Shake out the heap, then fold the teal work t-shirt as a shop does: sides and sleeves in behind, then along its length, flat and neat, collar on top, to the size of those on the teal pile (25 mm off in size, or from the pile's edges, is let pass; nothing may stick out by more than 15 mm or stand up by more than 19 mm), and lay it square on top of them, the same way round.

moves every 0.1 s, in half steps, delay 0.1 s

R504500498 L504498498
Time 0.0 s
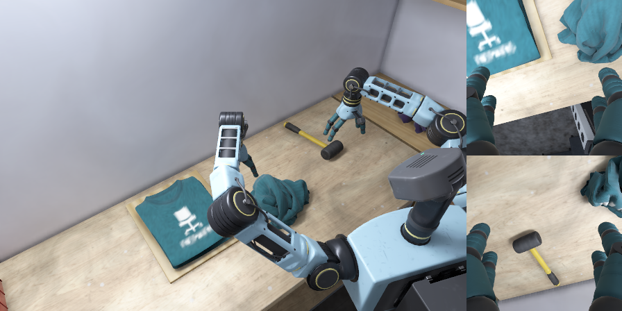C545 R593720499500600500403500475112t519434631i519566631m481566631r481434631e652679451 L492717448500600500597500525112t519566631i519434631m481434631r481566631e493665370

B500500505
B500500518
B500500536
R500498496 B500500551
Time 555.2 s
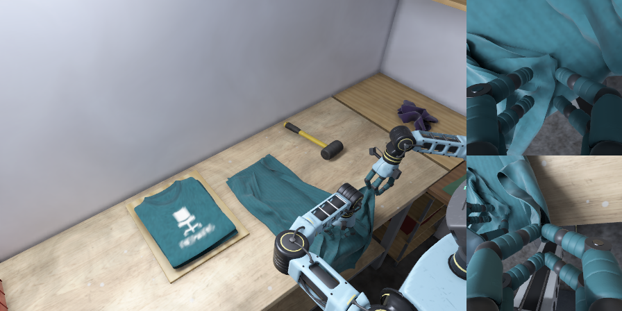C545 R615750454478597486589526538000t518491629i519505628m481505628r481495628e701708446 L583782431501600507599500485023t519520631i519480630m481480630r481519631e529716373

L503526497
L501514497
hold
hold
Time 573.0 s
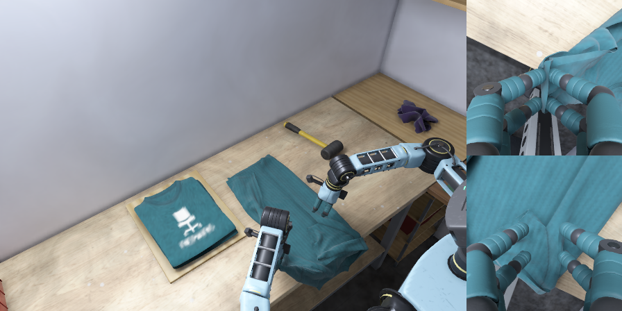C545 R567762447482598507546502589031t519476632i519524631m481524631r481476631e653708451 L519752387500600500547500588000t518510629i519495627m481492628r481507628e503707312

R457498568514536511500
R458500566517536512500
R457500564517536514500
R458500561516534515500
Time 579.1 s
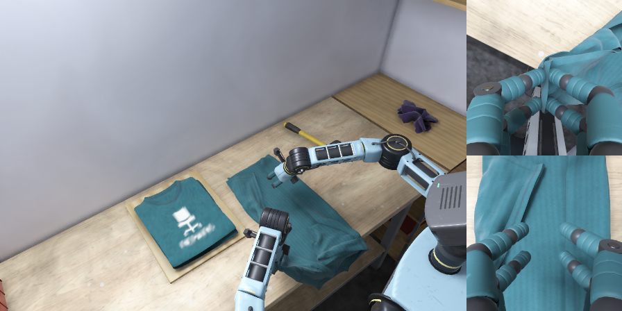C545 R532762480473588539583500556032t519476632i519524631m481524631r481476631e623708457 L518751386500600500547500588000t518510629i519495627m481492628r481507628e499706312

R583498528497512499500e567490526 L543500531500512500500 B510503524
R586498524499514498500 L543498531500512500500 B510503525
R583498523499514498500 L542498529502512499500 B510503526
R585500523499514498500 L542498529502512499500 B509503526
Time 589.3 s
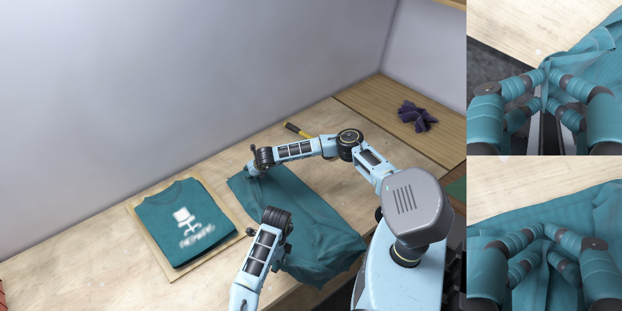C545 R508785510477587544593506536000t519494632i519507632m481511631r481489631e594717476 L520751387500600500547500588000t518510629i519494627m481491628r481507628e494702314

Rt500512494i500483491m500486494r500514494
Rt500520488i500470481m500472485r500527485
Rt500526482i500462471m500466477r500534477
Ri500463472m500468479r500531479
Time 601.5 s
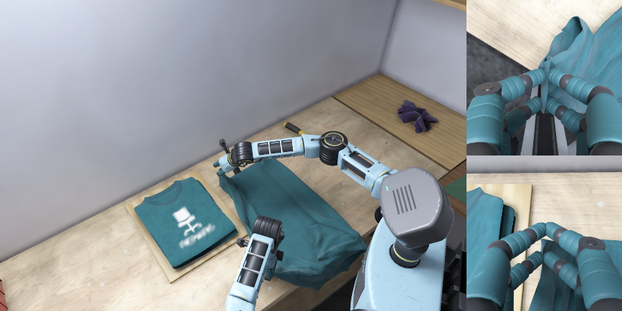C545 R475762497455579543578510562000t519497631i519506633m481506630r481493630e576712468 L513757383500600500537500593000t518510629i519494627m481492628r481507628e493705309

R466502474500494509500 L486518489501492502500
R467504476 L486518489501492502500
R469504477501496506500 L486520489500492500500
R472506478501496506500 L486520489500490500500
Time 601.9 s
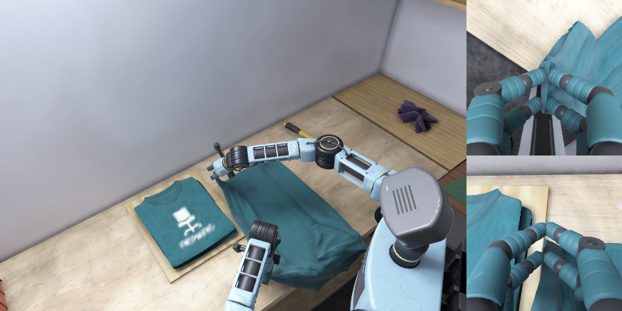C545 R468762493451577541575514564000t519497631i519506633m481506630r481493630e572713465 L511760382500600500532500595000t518510629i519494627m481492628r481507628e493706307

R475510479501496506500 L486522489500490500500
R476514480498496505500 L486522489500490500500
R476518482498496505500 L488524488500490500500
R480518485 L488522488500490500500
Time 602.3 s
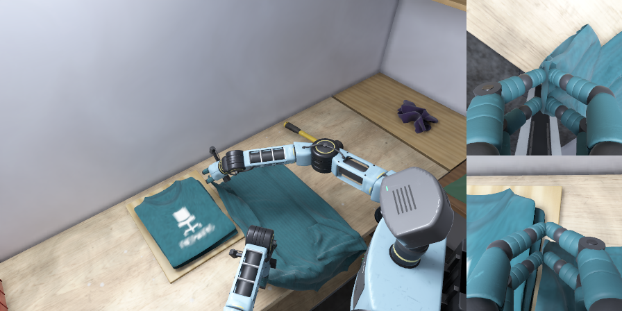C545 R463764490448575540574516566000t519497631i519506633m481506630r481493630e568715462 L508764380500600500527500596000t518510629i519494627m481492628r481507628e493708305

R485516487500498504500 L489520490501492502500
R488512488 L492516493501494502500
R494510492 L495512494
R497506495
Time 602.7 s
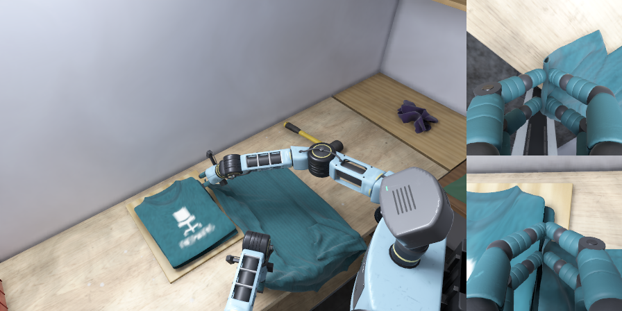C545 R460767487446574539572518567000t519497631i519506633m481506630r481493630e566716459 L506768378500600500522500597000t518510629i519494627m481492628r481507628e493710303

L498502496500498500500
R501500497 L499500498
hold
L502500499
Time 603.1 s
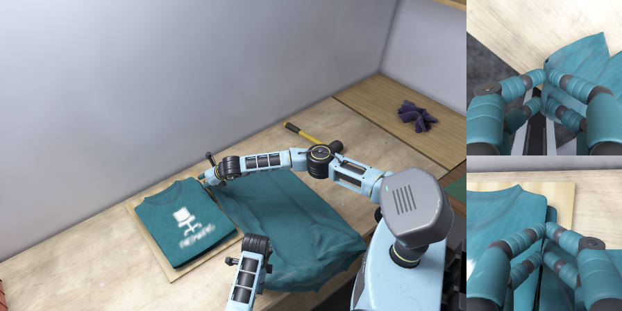C545 R459768487446574539572518567000t519497631i519506633m481506630r481493630e565717458 L505769378500600500521500598000t518510629i519494627m481492628r481507628e493710302

hold
hold
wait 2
R504498500
hold
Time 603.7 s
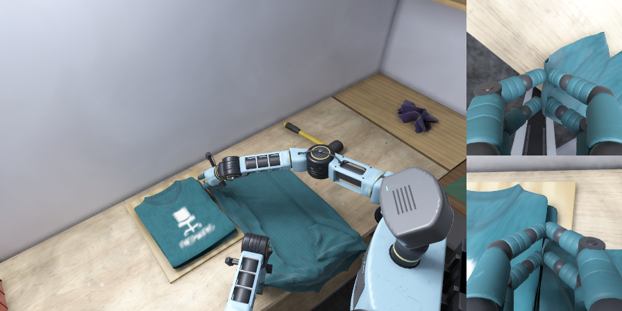C545 R459768487446574539572518567000t519497631i519506633m481506630r481493630e565717458 L505769378500600500521500598000t518510629i519494627m481492628r481507628e493710302

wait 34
R504498498 L502498499
R504496498 L504494500500502500500
R506494499 L507490501
R508492503 L514482502500506500500
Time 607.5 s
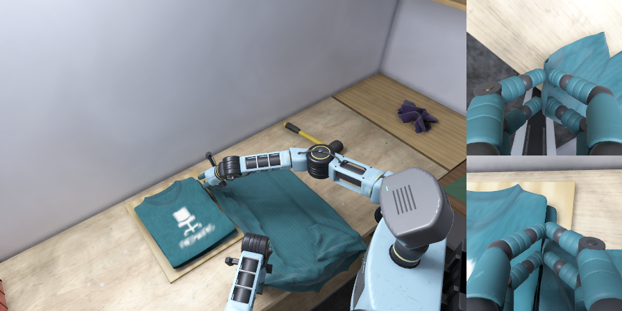C545 R459768487446574539572518567000t519497631i519506633m481506630r481493630e565717458 L505769378500600500521500598000t518510629i519494627m481492628r481507628e493710302

R511490504 L521474503500508500500
R512486508501502497500 L531464506498512501500
R515482509 L536456507498516501500
R516480510500502496500 L540454510500518500500
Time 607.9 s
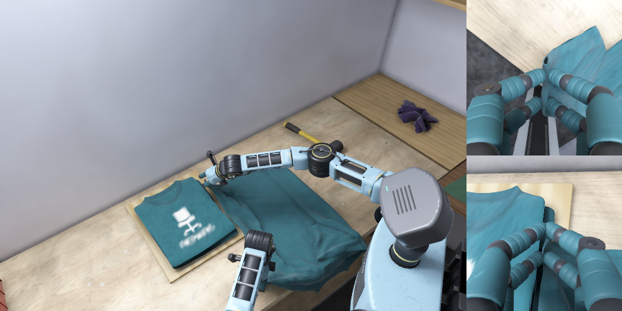C545 R460767488446574539572518567000t519497631i519506633m481506630r481493630e566716459 L508765379500600500525500597000t518510629i519494627m481492628r481507628e493709304

R516480510500502496500 L541454512500518500500
R516482510500504496500 L541456512500518500500
R516482510 L541458512499518498500
R516484510501504497500 L541464512499518498500
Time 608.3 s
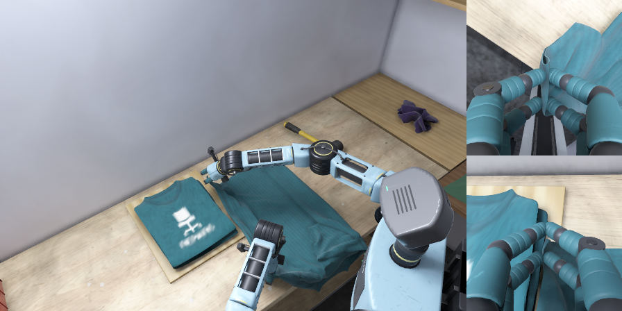C545 R462764490448576540574516566000t519497631i519506633m481506630r481493630e567715461 L515757381499600500535500594000t518510629i519494627m481491628r481507628e493705307

R517484512501502497500 L542466514499518498500
R518486511502504495500 L542470516502518499500
R518486511 L542472516502518499500
R518486511502504495500 L541472517503520497500
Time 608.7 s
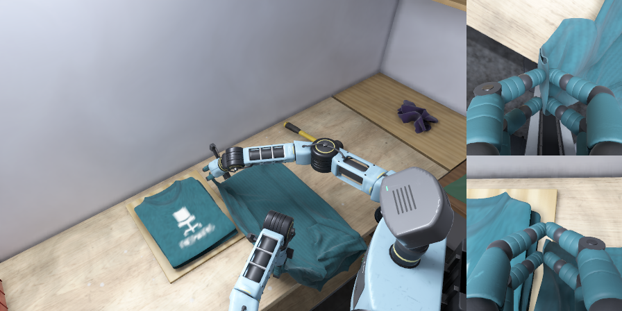C545 R465762492451576541575514564000t519497631i519506633m481506630r481493630e568713462 L521752383500600500545500589000t518510629i519494627m481491628r481507628e494703312

R518486511502504495500 L541474517503520497500
R518488511502504495500 L541476517503520497500
R519488513503504497500 L541478517503520497500
R519488513503504497500e503488505 L543478518503520497500
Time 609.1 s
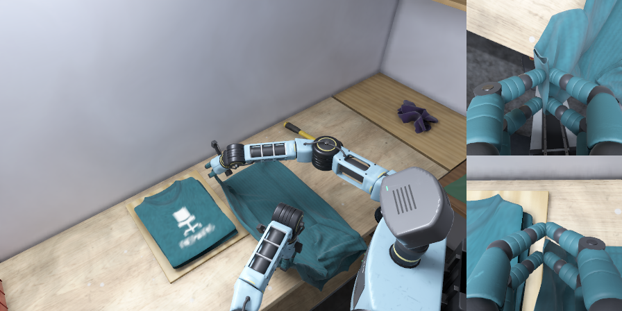C545 R468760494454577543577511563000t519497631i519506633m481506630r481493630e570712463 L528747386501600501555498584000t519510629i519494627m481491628r481507628e495701317

R519488513503504497500 L543480518503520497500
R521488512502504495500 L544482519505520496500
R521490512502504495500 L541484518503520497500
R520492511 L537488518503518497500
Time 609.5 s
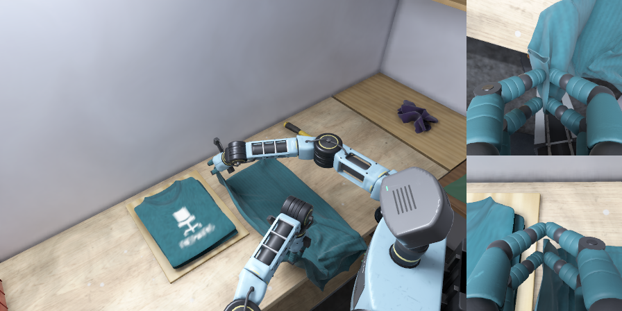C545 R471758497456578545579509561000t519497631i519506633m481506630r481493630e571710464 L535744390503600502564496577000t519510629i519494627m481491628r481507628e496700322

R515492509501502497500 L531490514503514497500
R511494506501502497500 L525494511504510498500
R508496503 L516496506502508499500
hold
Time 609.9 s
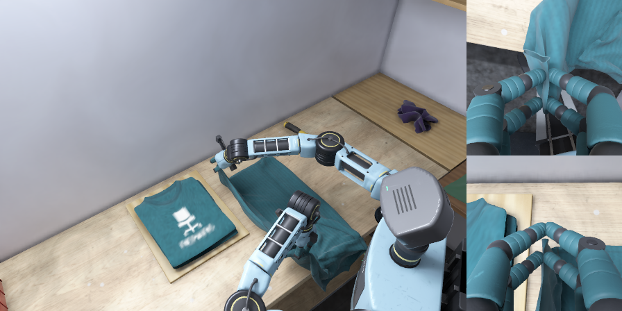C545 R473757499459578546580507560000t519497631i519506633m481506630r481493630e572709465 L541742393505600503571494571000t519510629i519494627m481491628r481507628e498699327

L504498498
R503498497
hold
hold
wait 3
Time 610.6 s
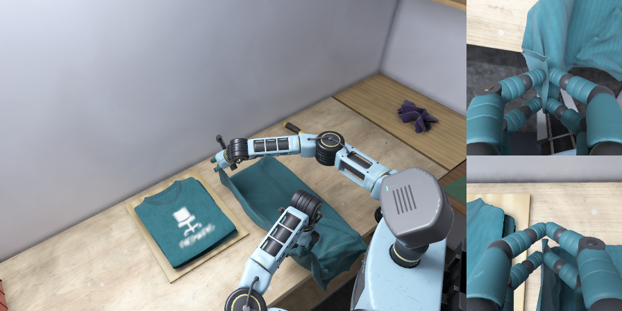C545 R474757499459579547580506560000t519497631i519506633m481506630r481493630e572709465 L542742393505600503572494569000t519510629i519494627m481491628r481507628e498699328

L500500496
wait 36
L504500500502502499500
R505498497 L508500503502504499500
R510500502 L516500506504508498500
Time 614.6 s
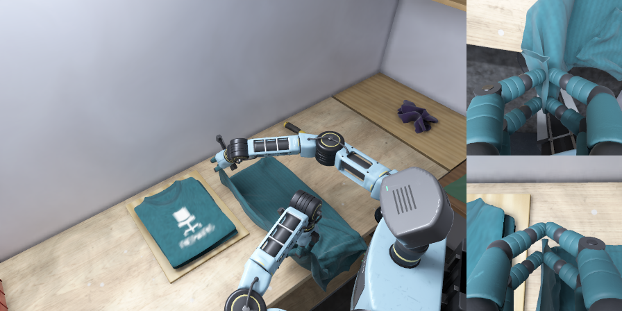C545 R474757499459579547580506560000t519497631i519506633m481506630r481493630e572709465 L542742393506600504572493569000t519510629i519494627m481491628r481507628e498699327

R514500507502502499500 L523500512504512498500
R518502510 L532502516505518496500
R521504512501502497500 L537504523506524495500
R524506513501502497500 L542508525508528494500
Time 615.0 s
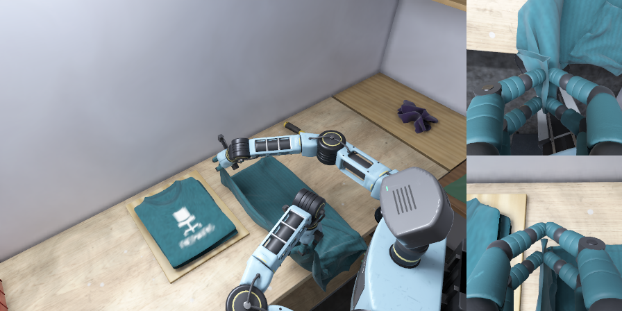C545 R476758501460578547581505559000t519497631i519506633m481506630r481493630e574709466 L546743395507600505577491563000t519510629i519494627m481491628r481507628e499700330

R526508514501502497500 L546510527510530493500
R527508516 L548512528510530493500
R527510516501502497500 L546514529512532492500
R525510515 L546516527512532492500
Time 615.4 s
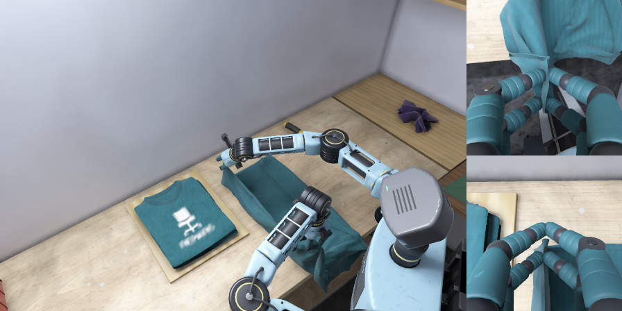C545 R480759504461579548581504558000t519497631i519506633m481506630r481493630e577710469 L553744401512599508586485548000t519510629i519494627m481491628r481507628e500702335

R524512513503502497500 L545516526513532494500
R524512513 L543518527513530494500
R524514513502502499500 L545520526513530494500
R525516515502502499500 L545522526513528494500
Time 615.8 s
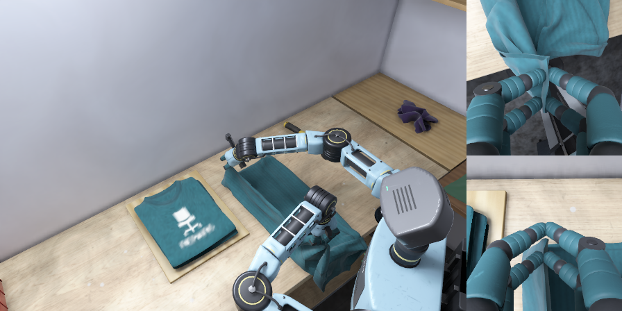C545 R484762506463579549582502558000t519497631i519506633m481506630r481493630e580710470 L560747406518598512593479531000t519510629i519494627m481491628r481507628e503705340

R522518514 L542526525515528495500
R522518514501502497500 L542530525515528495500
R521520512501502497500 L539534524516528492500
R520520511501502497500 L539536524515528493500
